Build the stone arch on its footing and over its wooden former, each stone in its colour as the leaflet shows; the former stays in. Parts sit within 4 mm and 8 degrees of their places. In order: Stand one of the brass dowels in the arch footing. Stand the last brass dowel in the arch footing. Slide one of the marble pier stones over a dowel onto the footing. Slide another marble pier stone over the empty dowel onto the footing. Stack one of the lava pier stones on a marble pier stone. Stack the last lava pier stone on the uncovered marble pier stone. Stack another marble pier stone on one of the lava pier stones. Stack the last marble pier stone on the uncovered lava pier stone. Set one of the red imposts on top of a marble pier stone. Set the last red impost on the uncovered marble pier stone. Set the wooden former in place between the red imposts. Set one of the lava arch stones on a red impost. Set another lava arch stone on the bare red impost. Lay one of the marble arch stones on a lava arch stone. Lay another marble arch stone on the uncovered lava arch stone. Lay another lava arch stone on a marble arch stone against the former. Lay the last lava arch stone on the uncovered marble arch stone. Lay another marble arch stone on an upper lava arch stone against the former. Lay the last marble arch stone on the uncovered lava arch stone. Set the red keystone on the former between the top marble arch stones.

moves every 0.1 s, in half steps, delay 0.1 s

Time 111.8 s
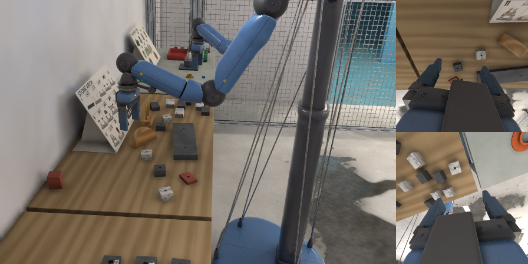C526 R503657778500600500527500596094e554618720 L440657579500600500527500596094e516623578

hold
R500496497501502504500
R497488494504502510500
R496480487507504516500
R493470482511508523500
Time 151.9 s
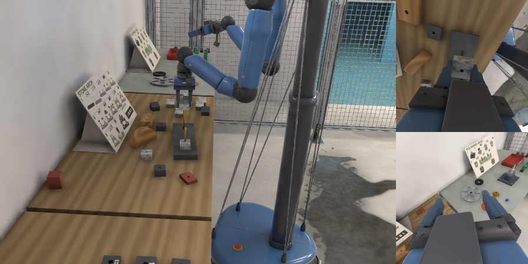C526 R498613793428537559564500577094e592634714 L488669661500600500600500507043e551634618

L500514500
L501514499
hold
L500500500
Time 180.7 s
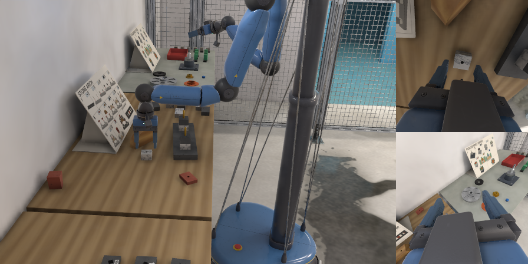C526 R498614793428537559564500577094e592634714 L451692601500600500600500506062e531630611

L500512500500502500500
L500524500
L501534501
L501540501499500499500
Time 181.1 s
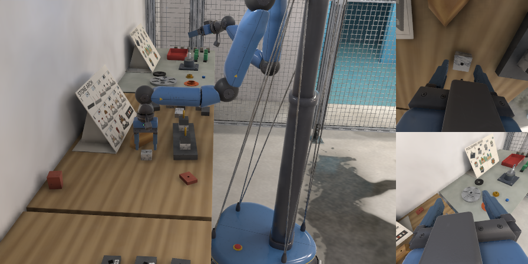C526 R498613793428537559564500577094e592634714 L451694601500600500600500506062e531630611

L501538501
L500528500
L500514500
hold
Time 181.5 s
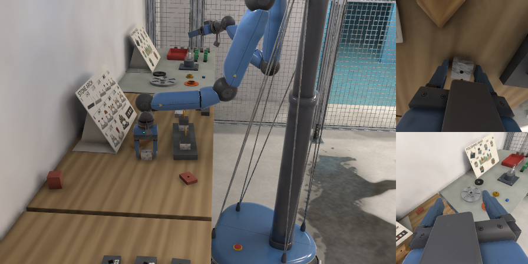C526 R498614793428537559564500577094e592634714 L451702602500600500600500505062e529630611

hold
L501498499500500500473
L500500500
hold
L500500500
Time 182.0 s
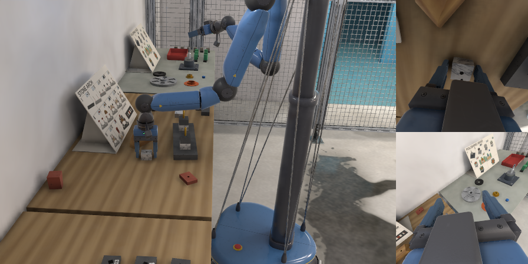C526 R498613793428537559564500577094e592634714 L451703602500600500600500506057e529630611

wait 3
L500500500500500500491
hold
hold
L500482500
L504460501
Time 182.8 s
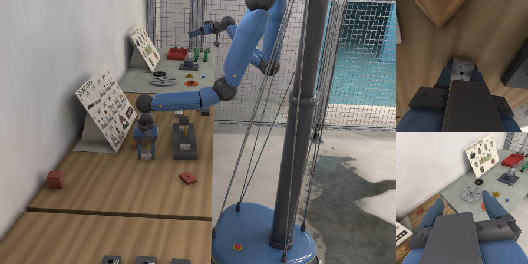C526 R498613793428537559564500577094e592634714 L451703602500600500600500505043e529630611

L518438510
L535422518
L554418525
L568422534
